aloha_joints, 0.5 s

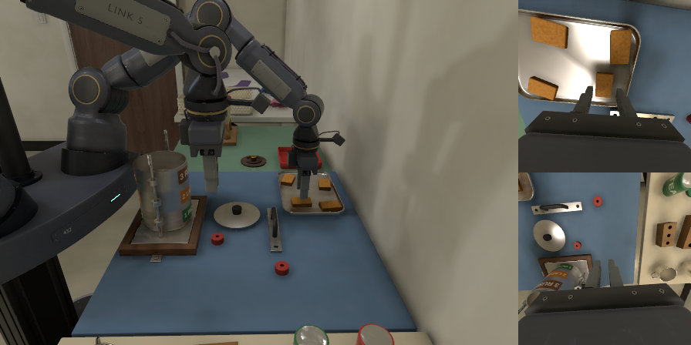R joints -22 41 12 87 -27 66 26, 467 -6 222, 0 0 -100, 34 -94 0, 14. L joints 11 54 -4 72 -21 52 21, 575 319 52, 0 -1 -100, 36 -93 0, 43. Torso joints 491. Base. Camera 704 -469 502, -27 85 -45, 95 31 1
[0.195, 0.943, -0.062, 1.251, -0.367, 0.900, 0.361, 0.39, -0.387, 0.709, 0.203, 1.525, -0.472, 1.151, 0.448, 0.13, 0.491, 0.000, 0.000, 0.000]

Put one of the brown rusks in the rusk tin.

[0.206, 1.005, -0.076, 1.242, -0.376, 0.842, 0.368, 0.39, -0.387, 0.708, 0.203, 1.525, -0.472, 1.151, 0.448, 0.13, 0.491, 0.000, 0.000, 0.000]
